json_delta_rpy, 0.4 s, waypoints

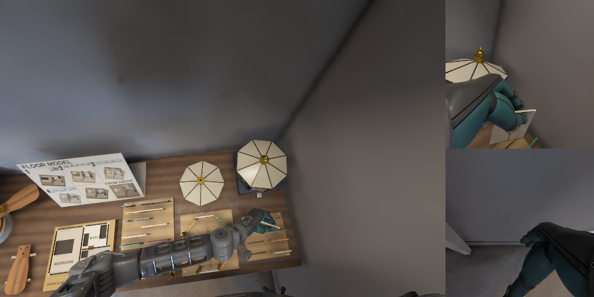R -158 -222 627, 22 31 -93, -50 -78 -38, 96, tips 15 -12 123, 21 106 124, 4 106 125, -13 107 122. L 173 -189 985, -31 -72 -62, -90 43 -6, 0, tips 16 -39 124, 22 -52 125, 5 -52 124, -13 -51 121. Base. Head -7 69. Camera 215 -7 1740, 36 -4 -93, -12 -99 0

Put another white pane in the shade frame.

{"right": {"position": {"x": 0.6, "y": 0.4, "z": -0.3}, "thumb": {"thumb_x": 0.0, "thumb_y": 0.1, "thumb_z": 0.0}, "index": {"index_x": 0.0, "index_y": -0.1, "index_z": 0.0}, "middle": {"middle_x": 0.0, "middle_y": -0.1, "middle_z": 0.0}, "ring": {"ring_x": 0.0, "ring_y": -0.1, "ring_z": 0.0}}, "left": {"position": {"x": -15.1, "y": 42.1, "z": 0.0}, "rotation": {"roll": -1.7, "pitch": -1.6, "yaw": -17.9}, "thumb": {"thumb_x": 4.0, "thumb_y": -34.4, "thumb_z": -18.0}, "index": {"index_x": -3.1, "index_y": 21.2, "index_z": -11.1}, "middle": {"middle_x": 0.0, "middle_y": 7.0, "middle_z": -3.1}, "ring": {"ring_x": 0.8, "ring_y": 4.6, "ring_z": -2.2}}, "base": {"forward": 0.2, "left": -0.3, "turn_left": 0.0}, "head": {"pan": 0.3, "tilt": -0.2}}
